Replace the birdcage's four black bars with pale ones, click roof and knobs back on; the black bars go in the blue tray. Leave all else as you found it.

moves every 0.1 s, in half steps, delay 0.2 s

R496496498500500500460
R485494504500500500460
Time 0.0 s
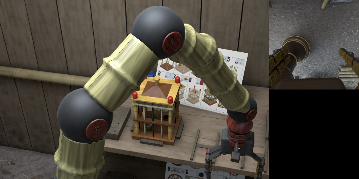C535 R571750479500600500597500478132e511602443

R467492513500500500460
R440488527
R417482537500502500460
R405480545500502500460
R402480546500502500460
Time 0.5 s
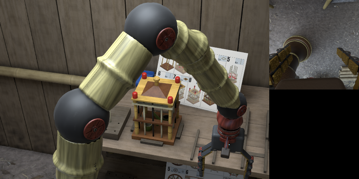C535 R563749483501600500597499477118e507601443

R402480546502502501460
R402480546501502503460
R402482546501502503460
R401482547501500503460
R401480547501500503468
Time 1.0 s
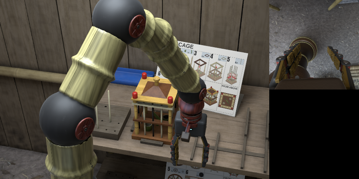C535 R537744496501600500597499475073e492595446

R402480546501502503500
R402480546
R402480546501502503500
R402480546
R404482547501502503500
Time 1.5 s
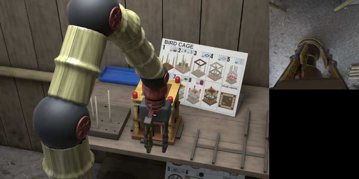C535 R511740509501600500597498474036e480593447

R418484540
R439486530
R463490517
hold
hold
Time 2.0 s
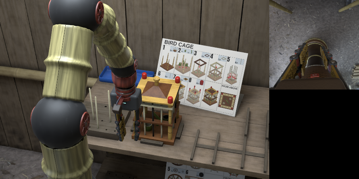C535 R489736520501600500596498473036e471592449

hold
hold
hold
R502494496
hold
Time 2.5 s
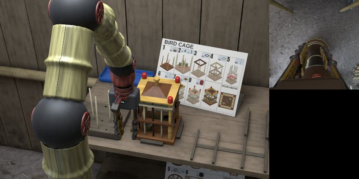C535 R488736520500600500596500473036e470592450

hold
hold
hold
B501500500
B504501500
B509501500
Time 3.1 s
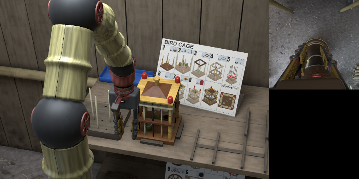C535 R488736520500600500596500473036e470592449

B514502500
B518503500
B523503500
B527504501
B530505501
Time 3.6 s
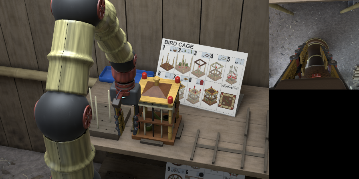C535 R489736527500600500596500473036e471592455

B533505500
B536505500
B538505501
B540506501
B542506500
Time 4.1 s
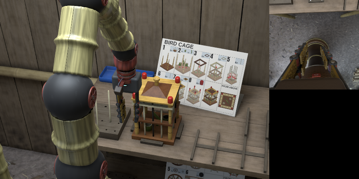C535 R490736545500600500596500473036e472592472

B542506500
B542506501
B543507501
B542507500
B541506500
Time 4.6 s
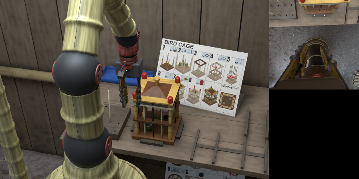C535 R492736567500600500596500473036e474592494

B539505501
B536505501
B534505500
B531505500
B527504500
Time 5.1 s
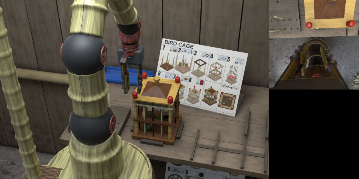C535 R493736588500600500596500473036e476592515

B523503500
B520503500
B515503501
B510502501
B506501500
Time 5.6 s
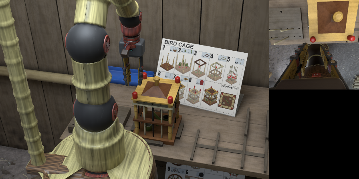C535 R494736601500600500596500473036e477591529

hold
hold
hold
hold
hold
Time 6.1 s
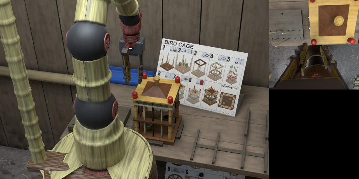C535 R494736603500600500596500474036e477591532

R503520499
R503542499500502500500
R501566498
R501574503502502501500
R500564500
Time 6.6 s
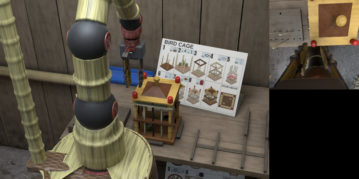C535 R494742604500600500596500473036e478594536

R501544498
R501522494
hold
hold
R501496498500500500464
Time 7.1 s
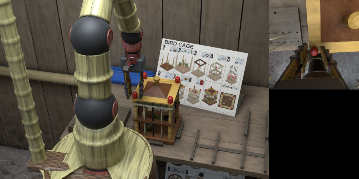C535 R494756604500600500596500472036e480600546

hold
hold
hold
hold
hold
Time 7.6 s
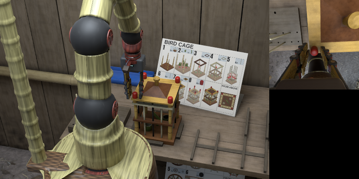C535 R494756604500600500596500472034e480600546

hold
hold
hold
hold
R501496498
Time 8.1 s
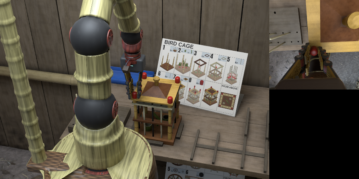C535 R494756604500600500596500472020e480600546

R501490498
R501484498
R501480498
R501478498
hold
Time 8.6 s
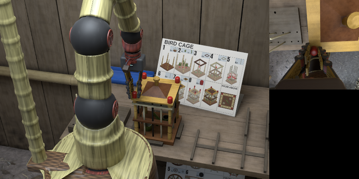C535 R494755604500600500596500472019e480600546

hold
R503498499
hold
R502494496
R505478498
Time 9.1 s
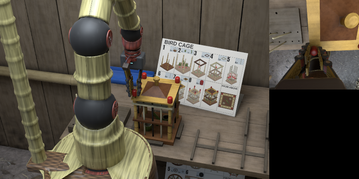C535 R494753604500600500596500472019e480599544

R512458497
R536440500
R563434504
R585442508
R600458509
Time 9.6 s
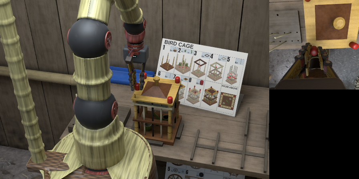C535 R499743605500600500596500472019e480596539

R607476510
R607494510
R605514509
R599534506
R593554505
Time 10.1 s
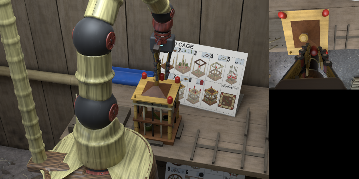C535 R526736607499600500596501472019e489595538

R587564505
R581570504
R580572506
R580572506
R579570507
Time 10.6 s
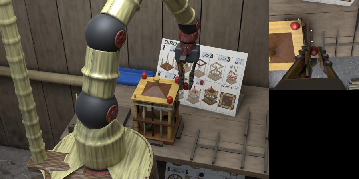C535 R550752609499600499596501472019e506607549

R579570507
R580570506
R580570506
R579570507
R577572506
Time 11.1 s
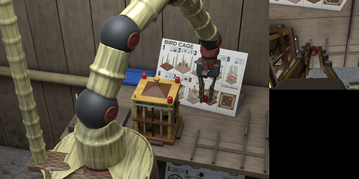C535 R572771611499600499596501472019e523624557

R577572506
R575574506
R571578506
R562584506
R550584507
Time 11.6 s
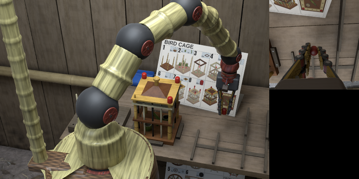C535 R594791613499600499596501472019e538645562

R529574501
R510556498502500496517
R498528499
R496508500
hold
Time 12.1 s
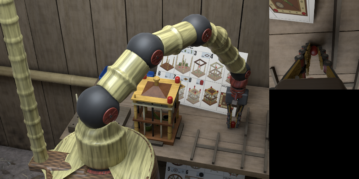C535 R603810614500600499596500472019e547666565

hold
hold
hold
hold
hold
hold
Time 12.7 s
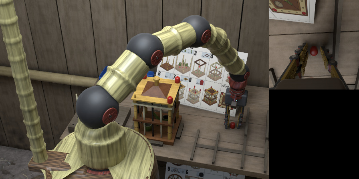C535 R603811614500600500596500472037e547667565

hold
R496496500
R494496499
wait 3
R498474499
R496450498
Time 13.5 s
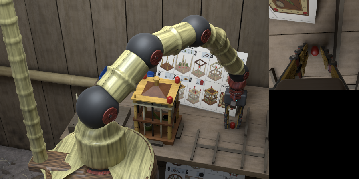C535 R603811614500600500596500472037e547667565

R490428502
R477420502
R461412508
R446408511499500502500
R435410515
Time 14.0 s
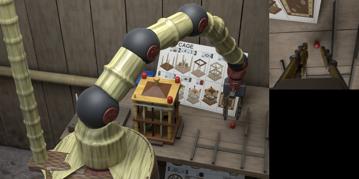C535 R600796615501600500596499472037e543656564

R431414518
R429416517
R428416516
R425416517
R425418517
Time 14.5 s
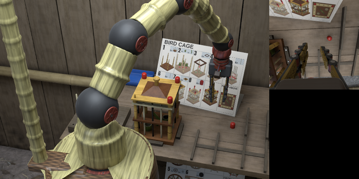C535 R583773620501600500596499472037e531635562

R425418517
R422420518
R420426519
R414434520
R405452522
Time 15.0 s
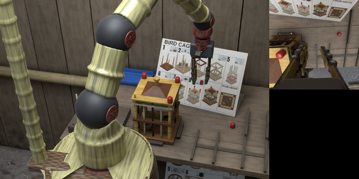C535 R563752625501600500596499472037e515618559

R398468526
R394486526
R394496526
R395504524
R395506524
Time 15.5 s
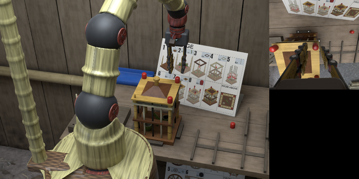C535 R537744632501600500596499472037e501610557

R396506522
R400504522
R420504519
R445504513
R473502505
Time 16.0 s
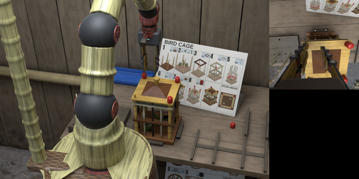C535 R510746639501600500596499472037e488609561

R494498499
hold
hold
hold
hold
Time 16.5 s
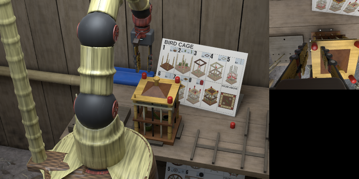C535 R504747640500600500596500472037e485609562

R503498499
R504498497
hold
hold
hold
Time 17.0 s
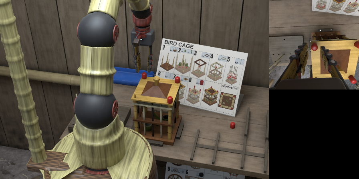C535 R505747640500600500596500472037e485609562

R502514496
R503532495501500498500
R503542495
R502536496
R500520496
hold
